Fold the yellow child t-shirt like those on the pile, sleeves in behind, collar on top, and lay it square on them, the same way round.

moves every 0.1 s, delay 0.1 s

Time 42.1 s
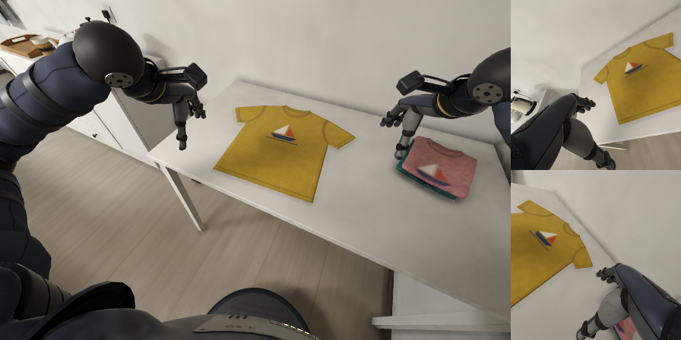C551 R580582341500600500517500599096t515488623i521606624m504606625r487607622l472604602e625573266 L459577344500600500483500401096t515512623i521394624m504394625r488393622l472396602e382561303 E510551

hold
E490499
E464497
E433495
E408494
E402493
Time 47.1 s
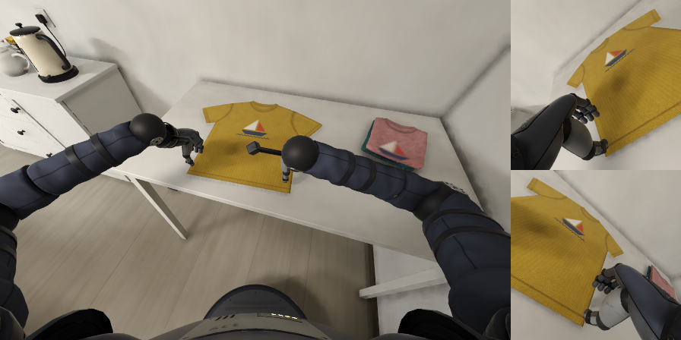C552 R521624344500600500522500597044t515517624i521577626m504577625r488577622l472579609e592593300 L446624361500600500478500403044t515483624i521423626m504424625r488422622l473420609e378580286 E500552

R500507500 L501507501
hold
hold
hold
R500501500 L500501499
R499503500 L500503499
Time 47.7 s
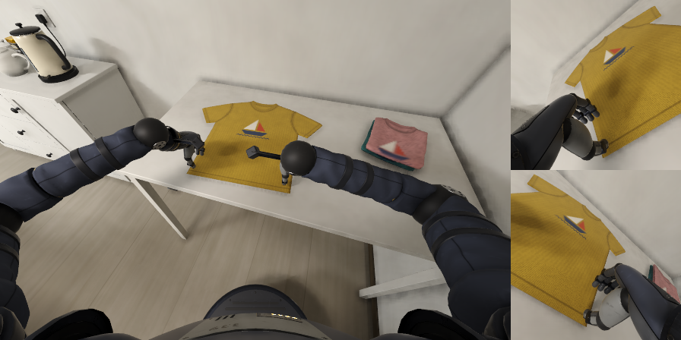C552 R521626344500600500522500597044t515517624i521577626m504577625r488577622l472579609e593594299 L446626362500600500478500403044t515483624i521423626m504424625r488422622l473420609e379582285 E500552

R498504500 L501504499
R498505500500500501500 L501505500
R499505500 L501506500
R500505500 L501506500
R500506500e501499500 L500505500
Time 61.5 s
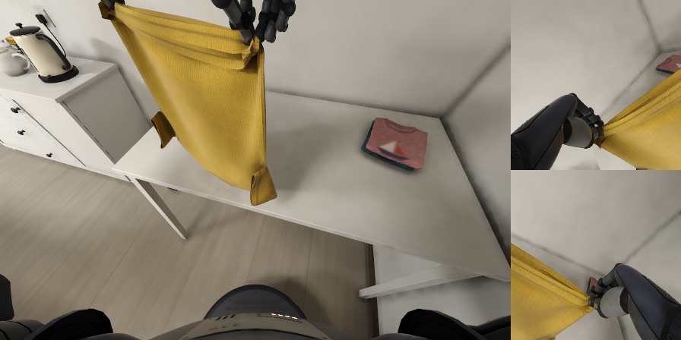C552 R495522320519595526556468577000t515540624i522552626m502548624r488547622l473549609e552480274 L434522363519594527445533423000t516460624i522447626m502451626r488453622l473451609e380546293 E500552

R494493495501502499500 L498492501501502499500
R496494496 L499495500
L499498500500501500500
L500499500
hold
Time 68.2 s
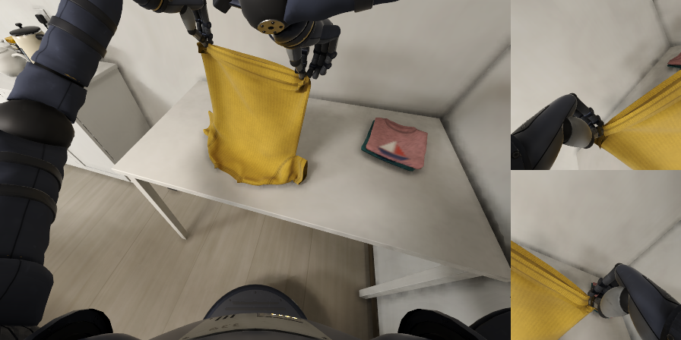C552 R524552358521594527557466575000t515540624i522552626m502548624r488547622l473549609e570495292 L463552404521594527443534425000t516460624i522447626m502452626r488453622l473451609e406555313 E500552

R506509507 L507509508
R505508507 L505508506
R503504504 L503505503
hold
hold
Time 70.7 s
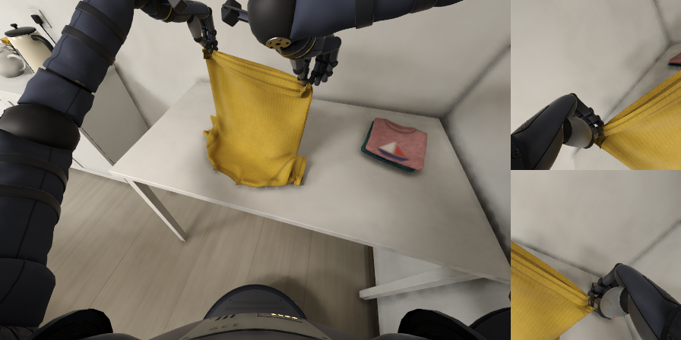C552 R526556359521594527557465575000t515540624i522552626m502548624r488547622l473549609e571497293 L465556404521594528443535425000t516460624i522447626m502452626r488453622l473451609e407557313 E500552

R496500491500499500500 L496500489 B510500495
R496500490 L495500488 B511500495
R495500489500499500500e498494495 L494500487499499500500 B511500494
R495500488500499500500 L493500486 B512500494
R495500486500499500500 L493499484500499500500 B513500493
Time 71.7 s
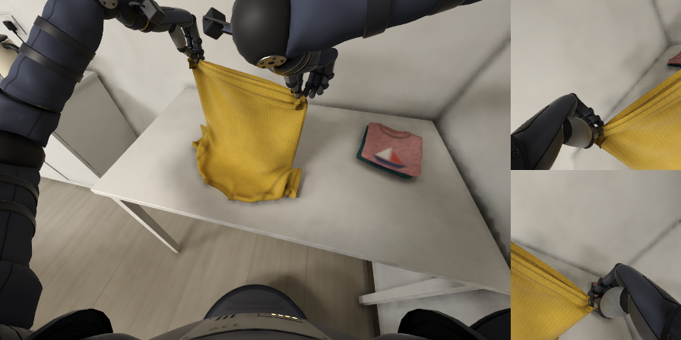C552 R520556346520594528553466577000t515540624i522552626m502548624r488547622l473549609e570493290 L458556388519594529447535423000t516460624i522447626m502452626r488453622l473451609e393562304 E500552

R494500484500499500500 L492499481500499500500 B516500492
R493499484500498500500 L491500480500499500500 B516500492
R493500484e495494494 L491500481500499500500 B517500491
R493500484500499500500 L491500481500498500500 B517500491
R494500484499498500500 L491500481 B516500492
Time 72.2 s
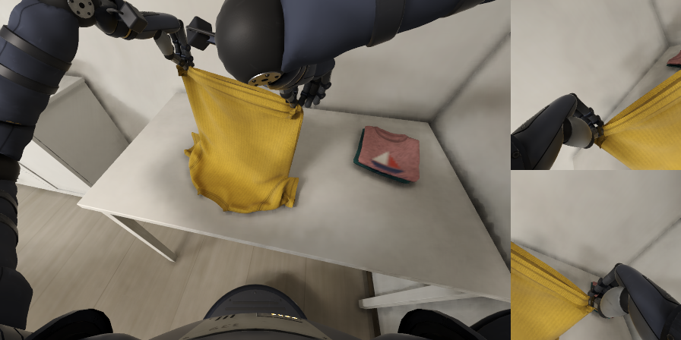C552 R517556337519594529551465578000t515540624i522552626m502548624r488547622l473549609e568491287 L453556378519594529449535421000t516460624i522447626m502452626r488453622l473451609e385563297 E500552

R494500484499498500500 L491499481499499500500 B516500492
R494499484500499500500 L491499480499498500500 B516500492
R494499486500499500500 L492500481 B515500493
R494500486500498500500 L492500483500499500500e487497485 B514500493
R494500486500498500500 L492500483500499500500 B514500493
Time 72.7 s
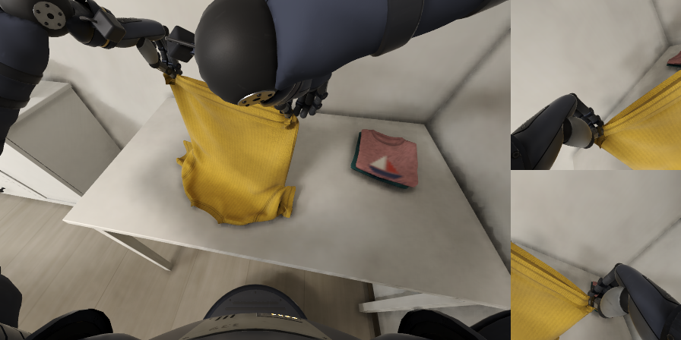C552 R513556328518594529549466580000t515540624i522552626m502548624r488547622l473549609e566489285 L448556367518594529452534420000t516460624i522447626m502452626r488453622l473451609e378564289 E500552

R495500487 L493499483500499500500 B513500493
R495500488500499500500 L494500485500499500500 B512500494
R495500489500498500500 L494500486500498500500 B511500495
R496500489 L494500487 B511500495
R496499490500499500500 L494500488499499500500 B510500495
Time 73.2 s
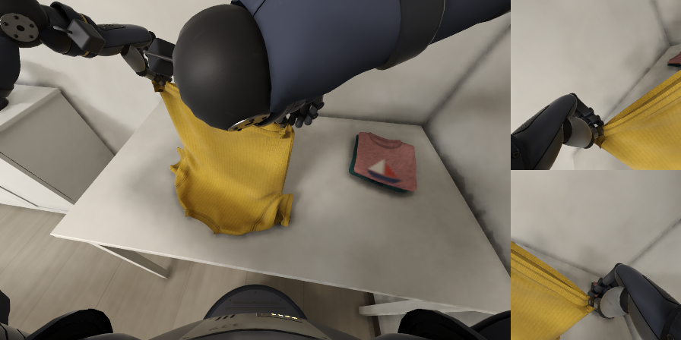C552 R510556322517594530546465582000t515540624i522552626m502548624r488547622l473549609e564487284 L444556359517594530454535418000t516460624i522447626m502452626r488453622l473451609e372563282 E500552

R497500492 L495500490 B508500496
R497500493500499500500 L496499491500499500500 B507500497
R497499494 L497499492 B506500497
R498499496 L497499494 B504500498
R499500497499499500500 L497500496 B503500499
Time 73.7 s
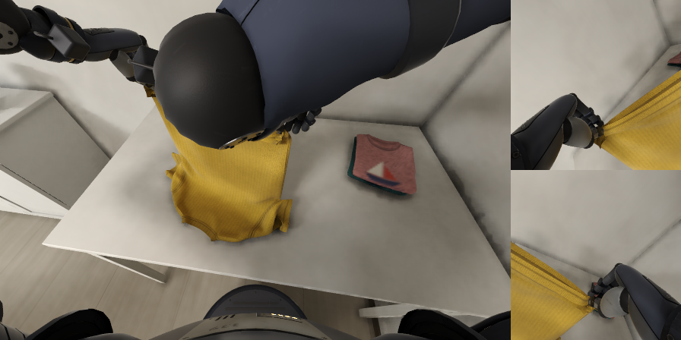C552 R508556318517594531545465582000t515540624i522552626m502548624r488547622l473549609e562486283 L442556354516594530455534417000t516460624i522447626m502452626r488453622l473451609e369562278 E500552

R499500497 L498500496500499500500
R499500499 L499499498
R498500500 L498499499
hold
R500500500
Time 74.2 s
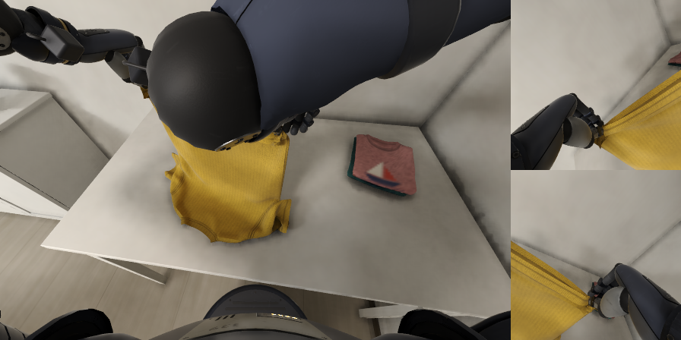C552 R507556317516594530544466583000t515540624i522552626m502548624r488547622l473549609e561486283 L441556353516594530456534417000t516460624i522447626m502452626r488453622l473451609e368562277 E500552

hold
hold
hold
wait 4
R502503504 L503503504
R505507508 L505506509
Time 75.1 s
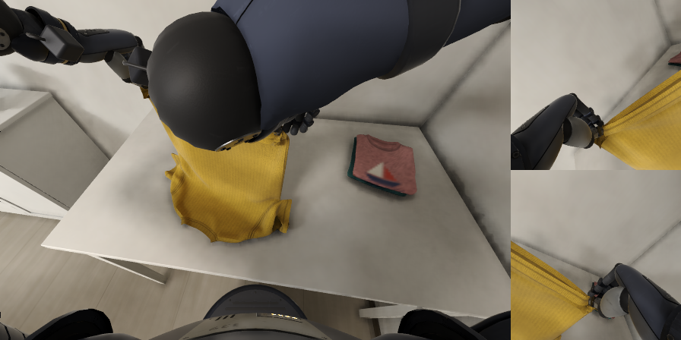C552 R507556317516594530544466583000t515540624i522552626m502548624r488547622l473549609e561486283 L441556353516594530456534417000t516460624i522447626m502452626r488453622l473451609e368562276 E500552

R507509512499500501500 L506509512499500501500
R507509513 L507510512
R507510513499500500500 L507510513
R507511513499500500500 L507511513499500500500
R508512514499500501500 L508512514
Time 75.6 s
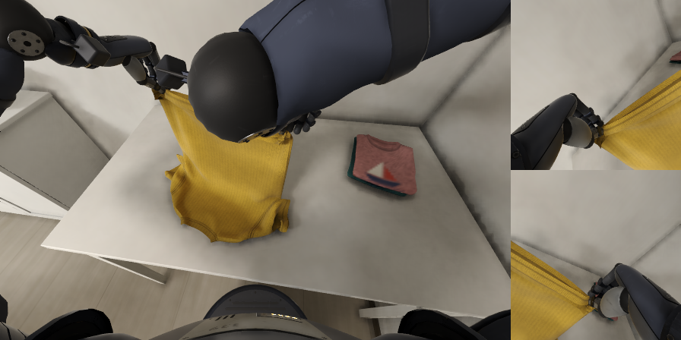C552 R510561323516594529544467583000t515540624i522552626m502548624r488547622l473549609e564489287 L444561359515594529456533417000t516460624i522447626m502452626r488453622l473451609e371564281 E500552

R509513515 L509513516499500501500
R509514516499500501500 L509513516
R509515516 L509514516499500501500
R509516516499500501500 L509515517
R509516517 L509517517499500501500
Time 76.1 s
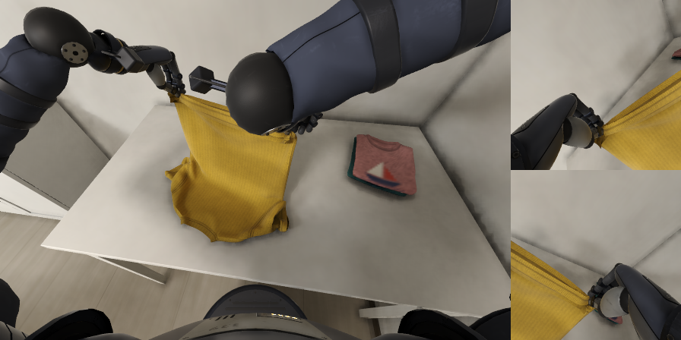C552 R515568332514595527545470584000t515540624i522552626m502548624r488547622l473549609e569495292 L448568367514595527455530416000t516460624i522447626m502452626r488453622l473451609e376567288 E500552

R509517517499500500500e505509508 L509518517
R509518517499500501500e505509507 L510517517499500501500
R510518517499500501500 L509518517499500501500
R510518517499500501500 L509518517499500501500
R509519517499500501500 L509520517
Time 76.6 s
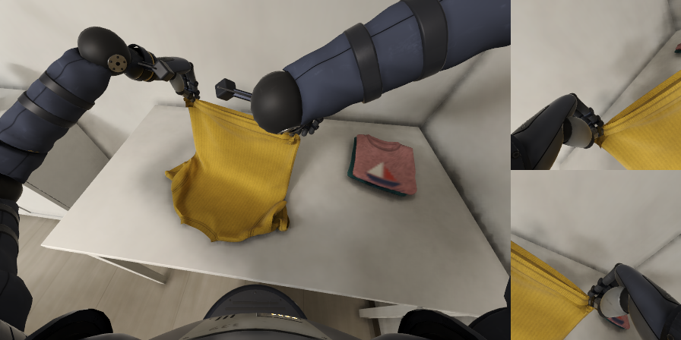C552 R520578342513596524545472585000t515540624i522552626m502548624r488547622l473549609e573501297 L454578377513596524454528415000t516460624i522447626m502452626r488453622l473451609e383571294 E500552

R509521517499500501500 L510521517499500500500
R509522517498500501500 L509521517498500501500
R509521517 L509521517
R509521516499500501500e503512508 L509522517499499501500
R510522516499500501500e503512507 L509522516499499501500
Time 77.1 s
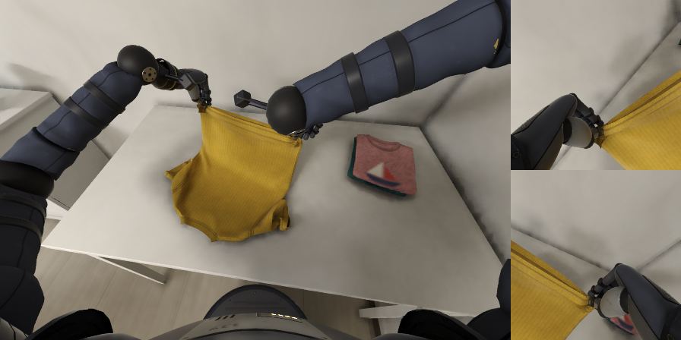C552 R525590351512597521546476586000t515540624i522552626m502548624r488547622l473549609e576509303 L459590387512597522454524415000t516460624i522447626m502452626r488453622l473451609e390575300 E500552

R509522516499500501500e506518509 L509522515499500501500
R509522515499500501500e512526511 L508523516499500501500
R509522516499500501500e511526510 L508522516499500501500
R509522516499500501500e509526509 L509521515498500501500
R508521515499500501500e510526508 L509520515
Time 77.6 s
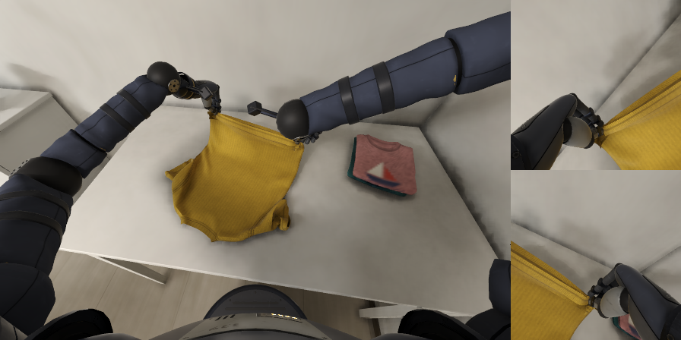C552 R530602360510598519546479586000t515540624i522552626m502548624r488547622l473549609e580520308 L463603396509598519454521414000t516460624i522447626m502452626r488453622l473451609e399579305 E500552

R508520514499500501500e508522506 L508520515499500500500
R508520514499500500500e504518505 L507521514
R508520513499500500500e506519504 L507520513499500501500
R507520513499500501500e507523504 L507519513
R508519513499500501500e506520503 L508518513499500501500
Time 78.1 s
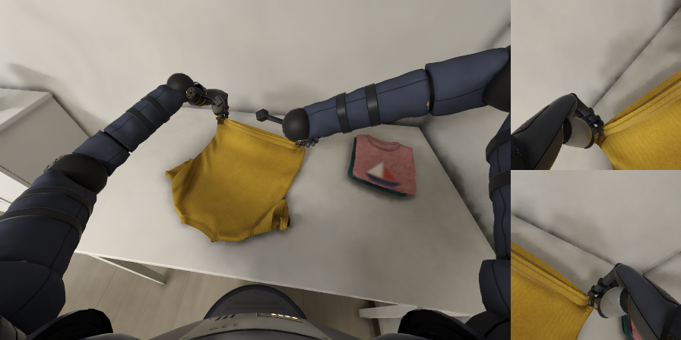C552 R534614368509598516546482587000t515540624i522552626m502548624r488547622l473549609e584532311 L468614404509598516453518413000t516460624i522447626m502452626r488453622l473451609e409582309 E500552

R507517512499500501500 L507518513
R506516512499500501500 L506516512
R506515511 L506515511499499501500
R506514511 L506514511
R506514511499500501500e503514501 L506513511
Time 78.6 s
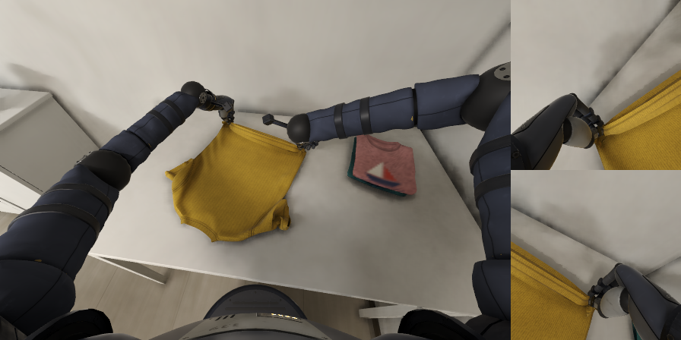C552 R538624375508599514547484587000t515540624i522552626m502548624r488547622l473549609e585541313 L471624411507599513453515413000t516460624i522447626m502452626r488453622l473451609e420583313 E500552

R506513510e506519500 L505512510500500500500
R505511509 L505510510
R505509507500500500500 L504509508500500501500
R502505504 L502506504
L501502501500500500500
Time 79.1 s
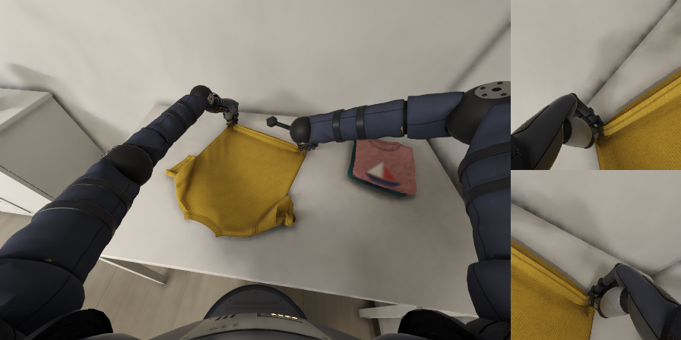C552 R541631380507599512547486587000t515540624i522552626m502548624r488547622l473549609e586548314 L474631416506599513453514413000t516460624i522447626m502452626r488453622l473451609e431581315 E500552

R500499500
hold
hold
hold
Rt505534481i497477489m502494496r500502500l499502500 Lt504466481i497523489m503510494r500498500l499498500
Rt503514493i499495497m501505500r500508500l497511501 Lt502486493i499506497m501496498r500492500l498489501
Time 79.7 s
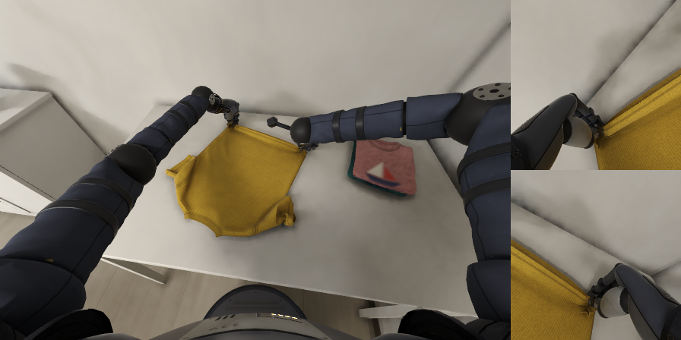C552 R541631381507599512547486587000t515540624i522552626m502548624r488547622l473549609e586549314 L474631416507599513453514413000t516460624i522447626m502452626r488453622l473451609e432581316 E500552

Rt501489500i499514500m500519502r499526502l498519501 Lt500511500i499486499m501481500r499477500l498476501
Rt500479501i499519500m501519501r500524500l501522500 Lt499521501i499480499m501478500r500476500l500480500
Rt500475502i499520499m502516500r500517499l501514499 Lt499524501i499480498m502482499l501488499
Rt500486501i500511499m501510500r501505498l501508499 Lt499513501i500489500m501490500r501493500l502493499
Rt500496500i500503499l501504499 Lt500504500i500497500m500496500
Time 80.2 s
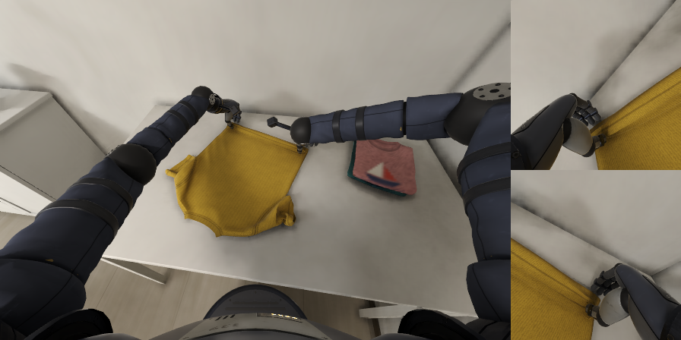C552 R541631381507599512547486587032t515523625i521571626m504569625r487573622l472573610e586548314 L474631416506599513453514413033t515477624i521428625m504430625r487428622l471428610e432581315 E500552

Rt500501500
Lt500499500i500501500
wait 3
L500499500
hold
R500499500 L500498500
R500498500 L500498500
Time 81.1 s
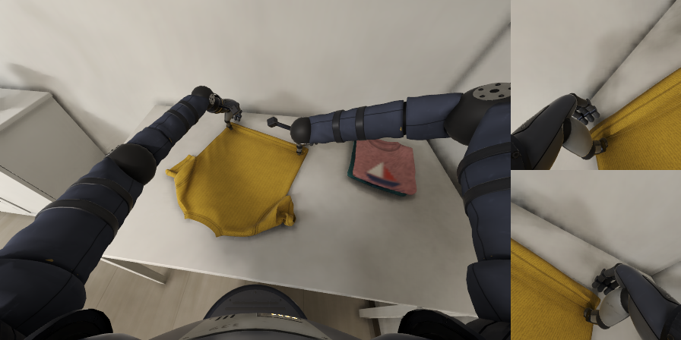C552 R541631381507599512547486587040t515519625i521574625m504574625r488574621l473576609e586548314 L474631416506599513453514413040t515481624i521426625m504426625r488426622l473424610e432581316 E500552

R500497500 L500497500
R500496499 L500497500
R500496499 L500496500
R500496500 L500495499
R500495500 L500495499
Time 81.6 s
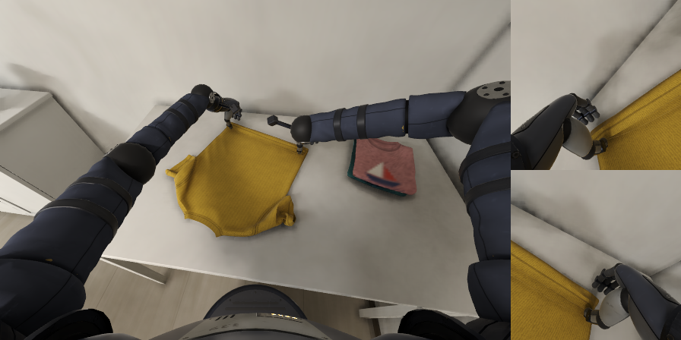C552 R541629381507599513547486587040t515520625i521574625m504574625r488574621l473576609e586548313 L474630416506599513453514413040t515481624i521426625m504426625r488426622l473424610e431581316 E500552

R500494500 L499494500
R499492500 L499492500
R499489500 L500489499
R500487500 L500487498
R500485500 L500486497
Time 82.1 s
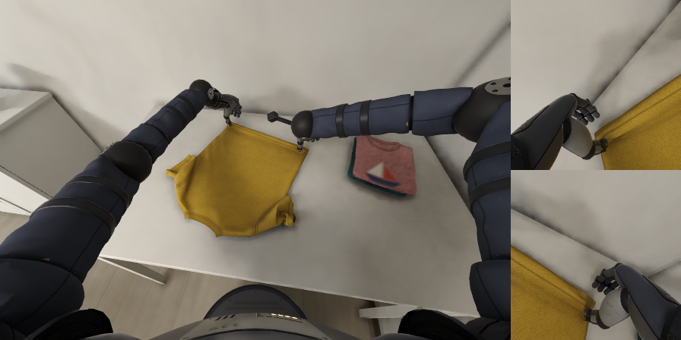C552 R541626381507599513547486587040t515520625i521574625m504574625r488574621l473576609e587546313 L474625416506599513453514413040t515481624i521426625m504426625r488426622l473424610e430580316 E500552

R500484500e501490498 L500485497
R501484500e502488497 L499484496
R500484499499498500500e504489496 L498483494499499500500
R500483498498494501500e509489494 L498482492498498501500e489491501
R501482495497490501500 L495482490497496501500e486489500
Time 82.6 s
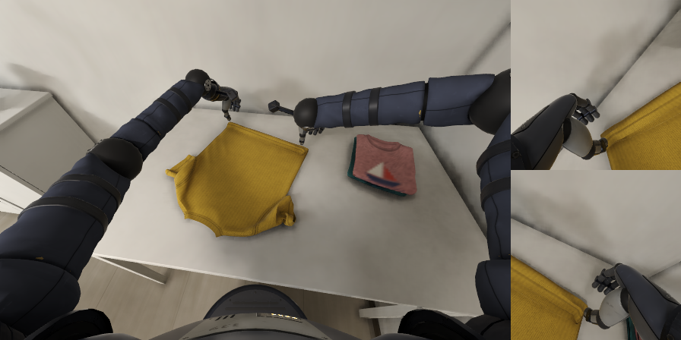C552 R541617381507599512546486588040t515520625i521574625m504574625r488574621l473576609e589540311 L474617414506599512454514412040t515481624i521426625m504426625r488426622l473424610e425577316 E500552

R502482491496488501500 L491482486496495501500e483492498
R503483486496487501500 L486483483496495502500
R503483483496487501500 L483483480496495502500
R503483481496488502500 L481484478496495502500
R503484479496488502500 L479484477496496501500
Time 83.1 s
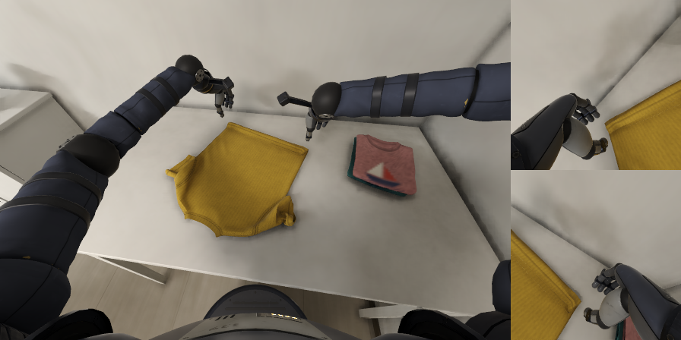C552 R542608375503600506525493597040t515520625i521574625m504574625r488574621l473577609e598535304 L468607406502600506462507408040t515481624i521426625m504426625r488426622l473424610e415574314 E500552

R503486478496489501500 L479485477496496501500
R503487479497490501500 L480487477496496501500
R502490485498493501500 L485490483497498501500
R501495493499497500500
hold
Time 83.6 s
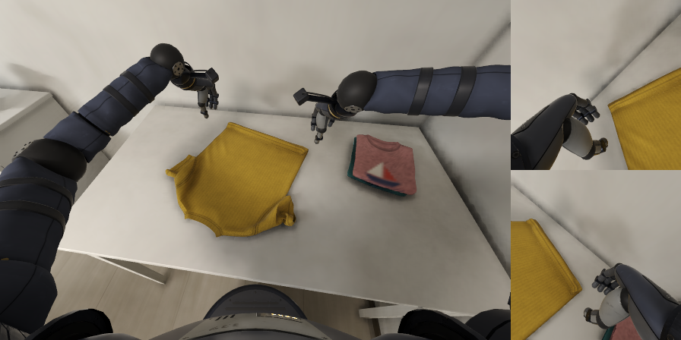C552 R544600364500600501506499600040t515520625i521574625m504574625r488574621l473577609e608532296 L457600394500600501468501405040t515481624i521426625m504426625r488426622l473424610e402572309 E500552

R500501501499500500500 L500501501
hold
R500500500
hold
B501500500
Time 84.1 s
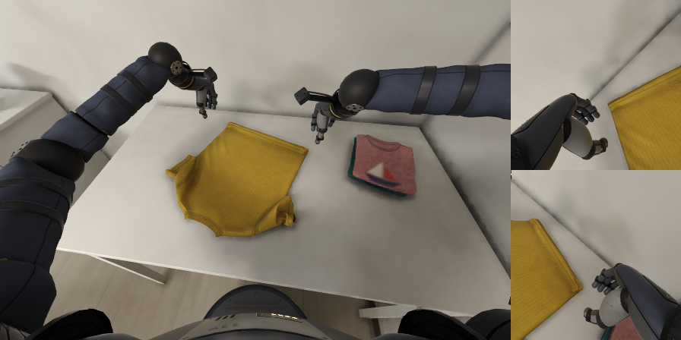C552 R544600363500600500506500600040t515520625i521574625m504574625r488574621l473577609e609532295 L457600393500600500468500405040t515481624i521426625m504426625r488426622l473424610e402572309 E500552

R500500500 B509500500
B523500500
B532500500
B529500500
B517500500
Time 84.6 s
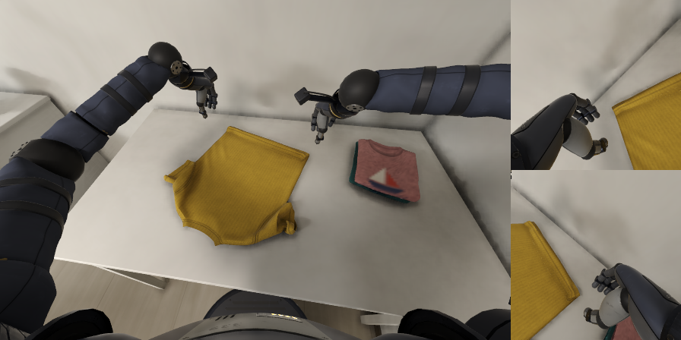C552 R544600363500600500506500600040t515520625i521574625m504574625r488574621l473577609e609532296 L457600394500600500468500405040t515481624i521426625m504426625r488426622l473424610e402572309 E500552

hold
hold
hold
hold
hold
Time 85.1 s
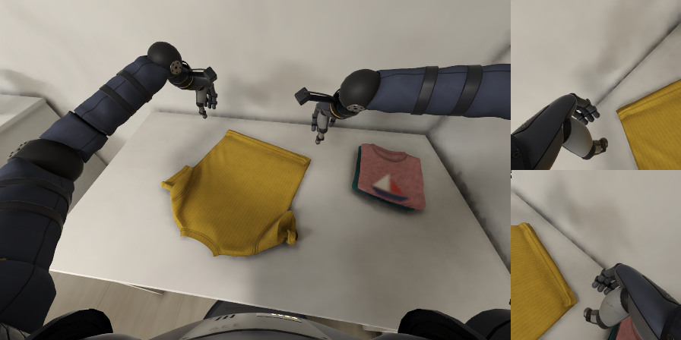C552 R544599363500600500506500600040t515520625i521574625m504574625r488574621l473577609e609532296 L457599394500600501468500405040t515481624i521426625m504426625r488426622l473424610e402572310 E500552

hold
hold
hold
hold
R498503501501501500500t500499500i500501500m500501500r500502500l500501500 L503503502501501499500t500502500i500498500m500498500r500498500l500498500
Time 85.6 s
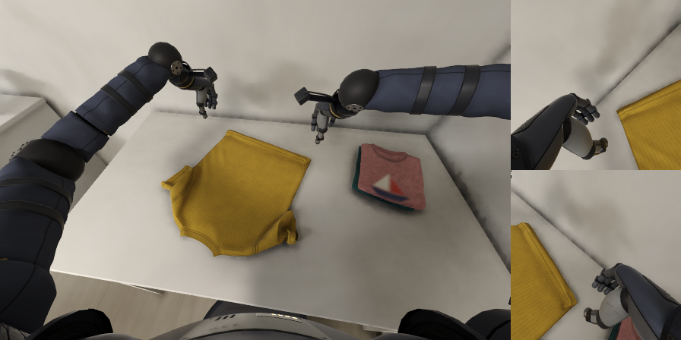C552 R544600363500600500506500600040t515520625i521574625m504574625r488574621l473577609e608532296 L457600394500600500468500405040t515481624i521426625m504426625r488426622l473424610e402572309 E500552

R496506502503503499500t500492500i500507500m500508500r500508500l500507500 L507506503503501499500t500508500i500493500m500492500r500492500l500493500
R494507500504505498500i500507500 L511507502504502498500i500493500l500493500
R493508499506506498500l500505500 L514509501505502497500t500505500
R492511499507507498500i500502500l500502500 L516511502507502497500
R491513500508508498500 L518513504508503497500
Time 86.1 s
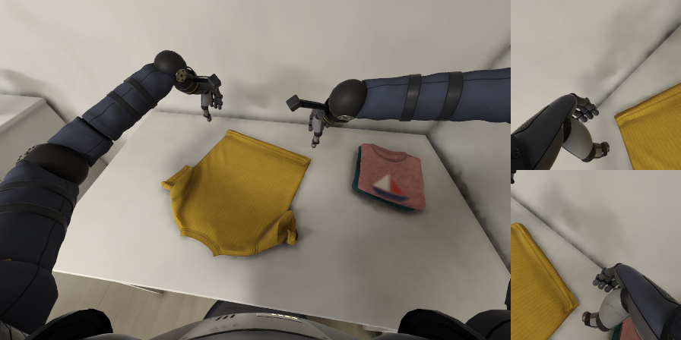C552 R541603364502600506512494599054t515512625i521581625m504582625r488582621l472583609e606533298 L462603395503600506466506406054t515488624i521419625m504418625r488418622l473416610e403575308 E500552

R490515501509509498500 L519515504509504496500
R490516500510510497500 L518516504509504496500
R491516500510511497500e475509519 L516516504510504496500
R491517500510511497500 L515517503510504495500
R493518500511511496500 L512518502510504495500
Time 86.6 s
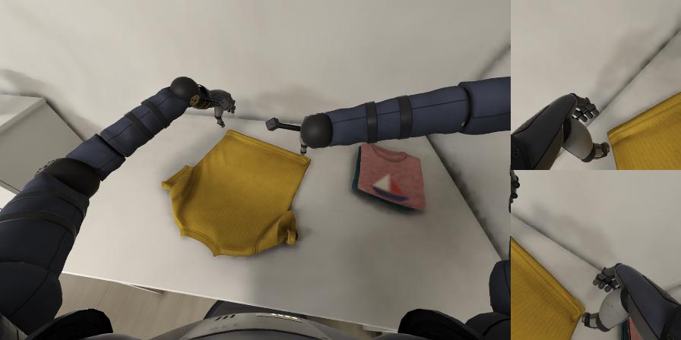C552 R537610364509597521527478594055t515512625i521582625m504582625r488582621l472584609e595538307 L471610397510597520461522411055t515488624i521418625m504418625r488418622l473416610e404583306 E500552

R495518500511511497500 L509518502511504495500
R496517501509508498500 L506517502509503496500
R498517501506506498500 L503516501506502498500
R500516501e487511506 L501515501
R500515501 L501516502
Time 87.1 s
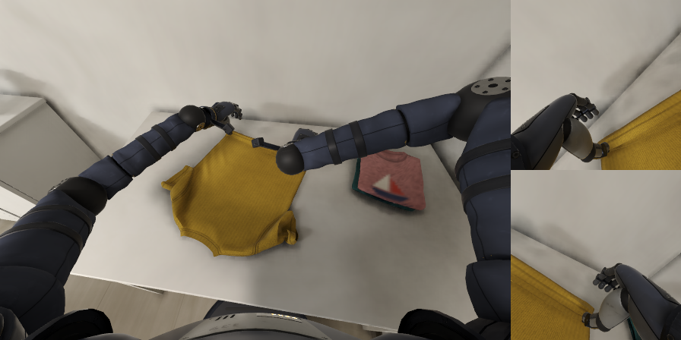C552 R534621365519591537542459581055t515512625i521582625m504582625r488582621l472584609e583548315 L477620399519591537457542420055t515488624i521418625m504418625r488418622l473416610e404593302 E500552

R500514501 L501514502
R501513501 L501513500
R501511501 L501510500
R501509501 L500509501
R501507500 L500507501
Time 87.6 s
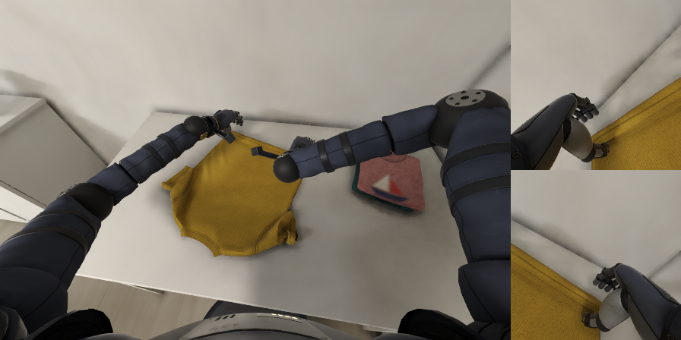C552 R534628366520591537543458580055t515512625i521582625m504582625r488582621l472584609e581553316 L477628400520591537457542420055t515488624i521418625m504418625r488418622l473416610e406596301 E500552

R501505500 L500505500
L500503500
hold
hold
R502500503 L502500503
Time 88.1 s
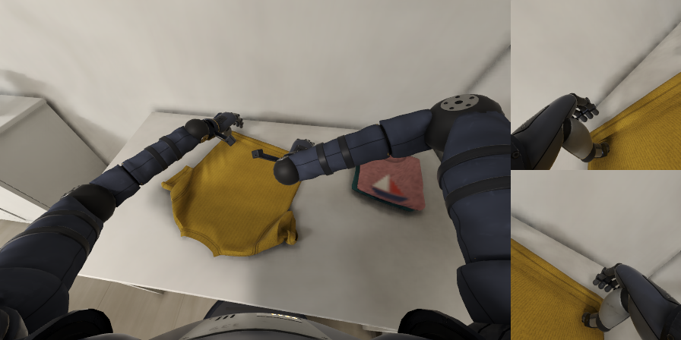C552 R535631366520591537543458580055t515512625i521582625m504582625r488582621l472584609e581554316 L477631400520591537457542420055t515488624i521418625m504418625r488418622l473416610e407597300 E500552

R504500506 L503500506500501500500
R505500508 L504499507
R505499508e499497500 L504499508
R504499508501500500500 L505499508
R504500508 L505500508500500499500
